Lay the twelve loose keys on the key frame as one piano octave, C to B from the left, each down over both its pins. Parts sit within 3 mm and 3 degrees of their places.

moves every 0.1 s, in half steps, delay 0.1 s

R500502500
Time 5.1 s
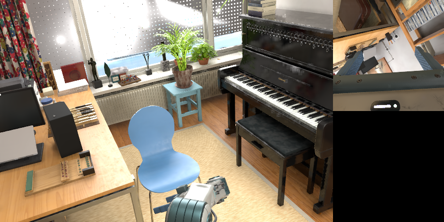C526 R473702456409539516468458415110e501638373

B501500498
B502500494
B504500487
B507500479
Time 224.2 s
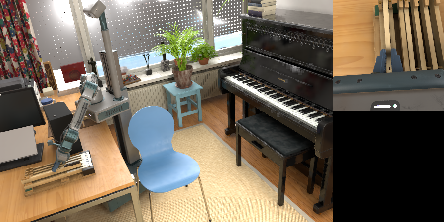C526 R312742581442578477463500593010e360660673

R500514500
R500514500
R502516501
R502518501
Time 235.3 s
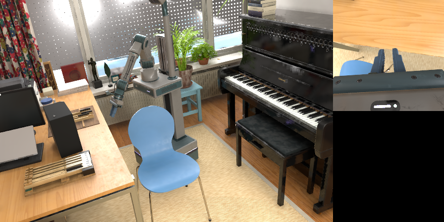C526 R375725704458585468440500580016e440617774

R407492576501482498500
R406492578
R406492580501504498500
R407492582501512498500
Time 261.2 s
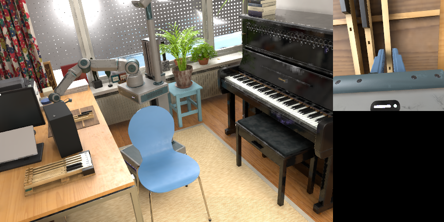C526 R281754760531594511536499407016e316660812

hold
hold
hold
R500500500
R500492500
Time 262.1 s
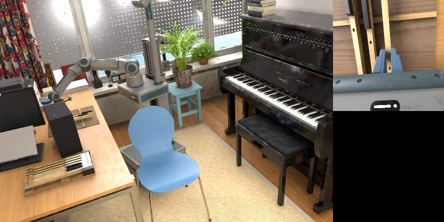C526 R281750760531594511536499407010e316657813

R501472498
R502488501
hold
hold
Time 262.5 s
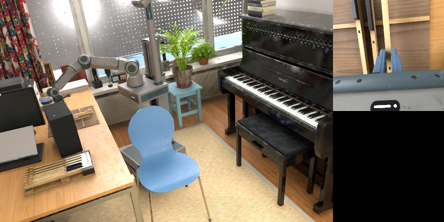C526 R281743760531594511536499407010e317653813

hold
R508494501500504500500
R522486504500508500500
R542474507500514500500
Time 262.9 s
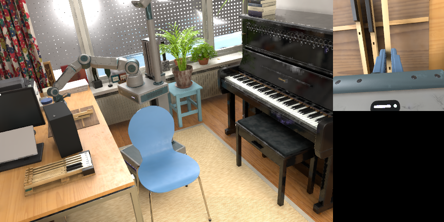C526 R282742761532594511534499406010e317652814

R561464508500524500500
R571454505500540500500
R572452502498558499500
R564458494498566499500
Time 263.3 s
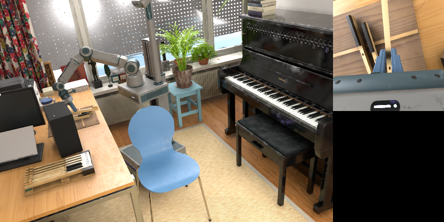C526 R295734762533594503511499401010e321639822

R552464488498568499500e534438534
R546470479499570497500
R547472473501570498500
R550474465500568500500
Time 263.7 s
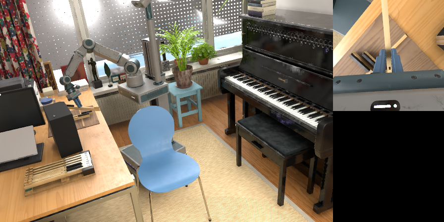C526 R307726758530594486460499408010e328625829

R555472457499568502500
R563472447500568500500
R571472437500568500500
R578474425498566499500
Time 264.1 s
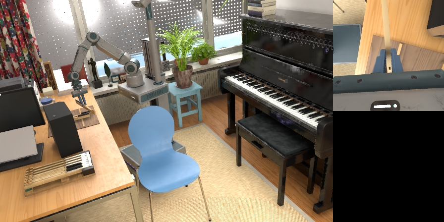C526 R319719748519594473420500440010e339611825

R583476416498564499500
R583482410500560500500
R580488406500554500500
R579492406500548500500
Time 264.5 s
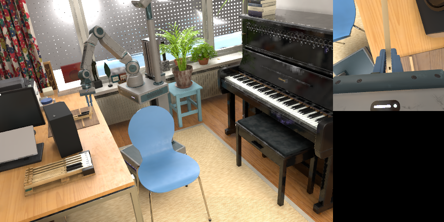C526 R337714729505594468401500483010e356599810

R574494406500544500500e574486419
R572498405497540501500e563498425
R570506407497540501500e563504425
R569510408498542499500
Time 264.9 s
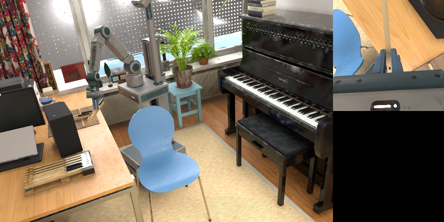C526 R353714709495594467401499515010e371596791

R567512408500542500500
R565516403500544500500
R564526400498548499500
R557536395498554499500
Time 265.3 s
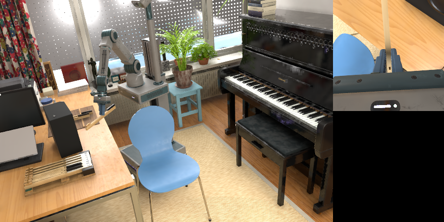C526 R367717689485595472411500546010e386601772

R545546393498558499500
R524558396500560500500
R502566400500560500500
R481566414498554499500
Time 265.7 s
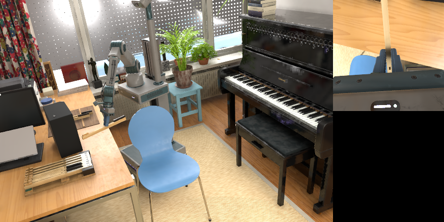C526 R374727666474595481439499579010e402618751

R462558436497544501500
R458542458497532501500
R466528476498520499500
R480516490498510499500
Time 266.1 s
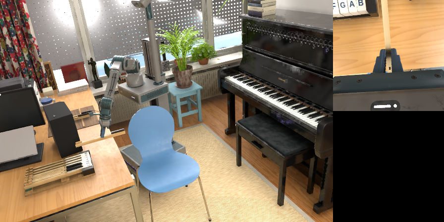C526 R368738653469595489465500594010e403641737

R490506498
R498500499500502500500
hold
hold
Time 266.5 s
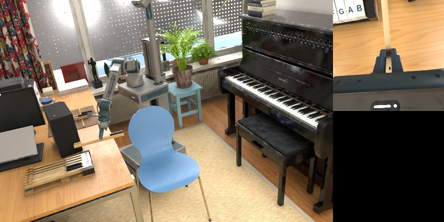C526 R366739652469595490469500595010e401645736

B503500500
B510500500
R498504499 B520500501
B531500503
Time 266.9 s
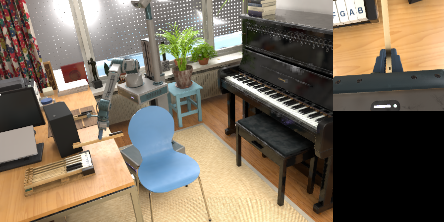C526 R364739651469595490468500595010e400645735

B541500504
B550500505
B557500505
B562500506
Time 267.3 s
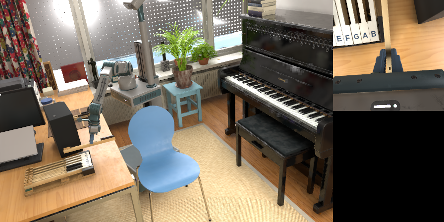C526 R351739639469595489468500595010e388645724

B565501506
B567501507
B567501505
B565500504
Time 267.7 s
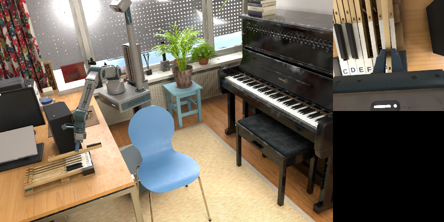C526 R332739620469595489466500594010e368645707

B561500504
B555500505
B548500505
B540500504
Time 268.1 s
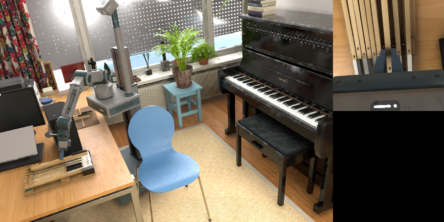C526 R315740603470595489465500593010e348645689

B530500503
B520500502
B509500500
hold
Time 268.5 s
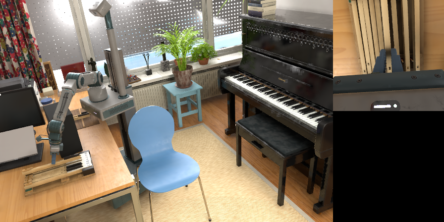C526 R307740595470595488464500593010e339645680

hold
hold
hold
hold
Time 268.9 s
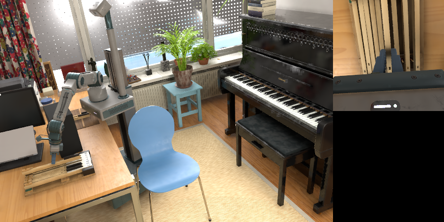C526 R307739595470595488464500593010e338645680

hold
R499502502
R499506504
R499508508
R499510508
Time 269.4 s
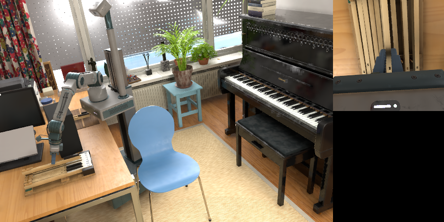C526 R307740596470595488464500593010e338645680

R499510508
R499510508500498500500
R498510506
R499512502
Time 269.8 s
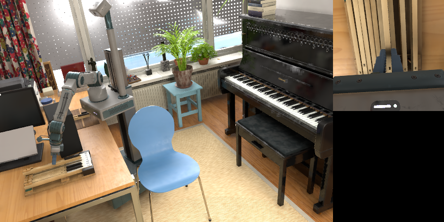C526 R307742597470595488463500593010e338644680

R500514500
R500512500
R500512500
R500514500
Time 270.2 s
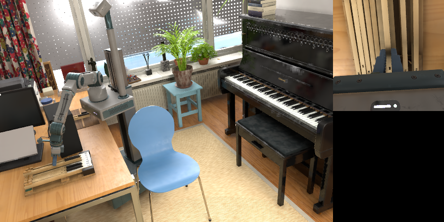C526 R307744597470595488463500593010e338645680

R500514500
R500512500
R500512500
R500512500
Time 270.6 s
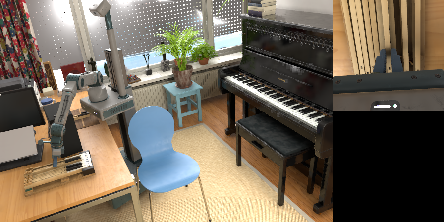C526 R307747597470595488463500593010e338647679

R500512500
R499512502
R499510502
R499508502
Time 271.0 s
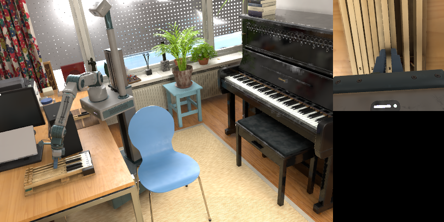C526 R307749597470595488463500593010e338648679

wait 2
R500502500500500500500
hold
R500502500500500500510
R500502500500500500506
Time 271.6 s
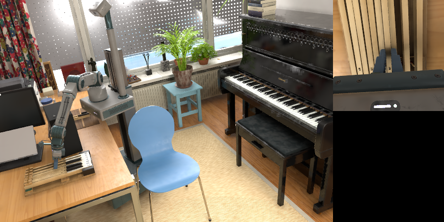C526 R307750597470595488463500593010e338649679

hold
hold
R500498500
R500488500
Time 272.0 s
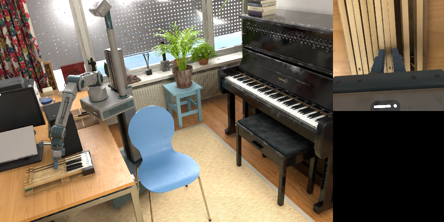C526 R307750597470595488463500593016e338649679

R499472502
R503452503
R511440504
R519438507
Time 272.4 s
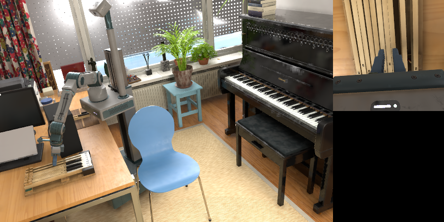C526 R307742598470595488463500593016e339645680

R520448510
R514464508
R509482504
R504494501
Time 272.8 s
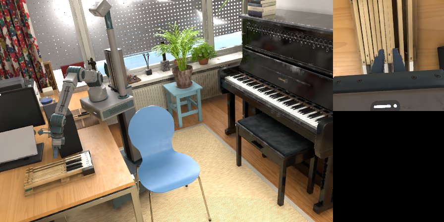C526 R311731599470595488463500593016e341636684

hold
hold
hold
B498500500
B493500500
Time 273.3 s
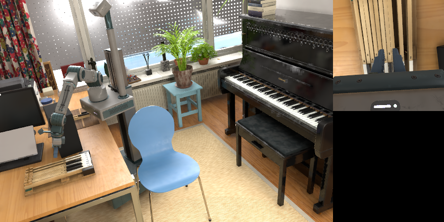C526 R311731599470595488463500593016e341635684

B485500500
B476500499
B468500498
B461500498
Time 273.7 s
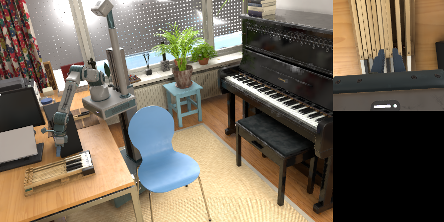C526 R316731603470595488463500593016e346636688

B454500497
B447500497
B442500496
B437500496
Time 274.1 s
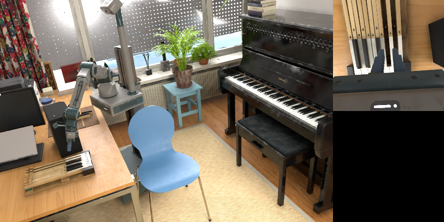C526 R329731616470595488464500593016e360636700

B434500496
B431500496
B430500496
B429501496
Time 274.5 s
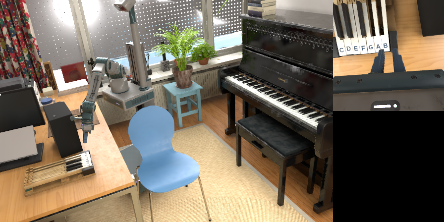C526 R350731634470595489465500594016e381636719

B430501496
B432500497
B435500499
B438500498
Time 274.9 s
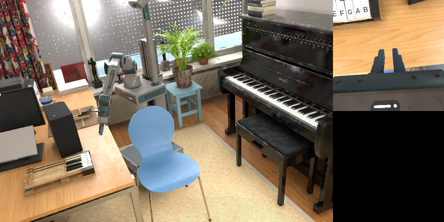C526 R368731652470595489466500594016e403636738

B442500497
B448500497
B454500497
B461500497
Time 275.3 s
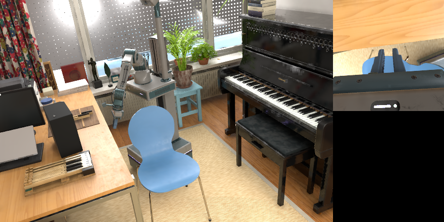C526 R390731671469595489467500594016e423635754

B469500498
B477500499
B486500499
B494500500
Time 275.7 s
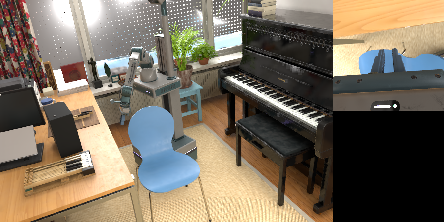C526 R400731680469595489467500594016e433635763

hold
hold
hold
hold
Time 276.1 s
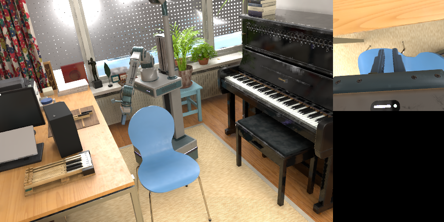C526 R400731681469595489467500595016e434635764

R491500507 B500500500
R480498518
R461494535
R444492547500498500500
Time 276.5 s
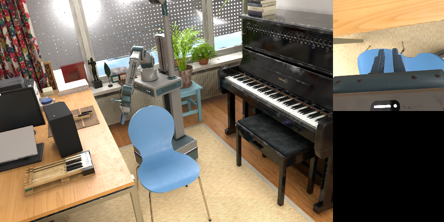C526 R398731682469595489467500595016e433634765

R422490560500490500500
R407488570500480500500
R400486573499470502500
R398486571499462504500
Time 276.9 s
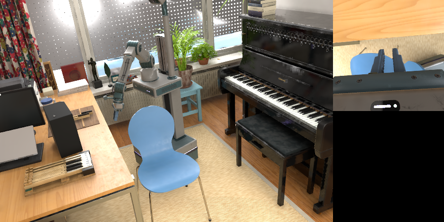C526 R383728695470594487460500592016e425624771

R398490571499458504500
R397492570496460505500
R396492572496472505500
R396492572496484505500
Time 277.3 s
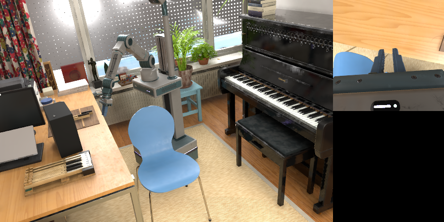C526 R360725710472593476435500576016e408614784

R396492572495498507500
R393492573495512507500
R393490573496522505500
R391490572494528504500
